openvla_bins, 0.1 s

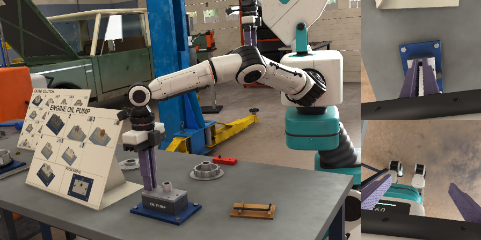R 303 -271 1627, 10 97 24, 32 -25 91, 128. L -85 182 1079, 9 97 23, 55 -24 80, 9. Base. Camera 493, -10 -97 -24

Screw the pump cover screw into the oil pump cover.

128 128 128 128 128 128 255 128 128 129 133 173 137 0 128 128 128
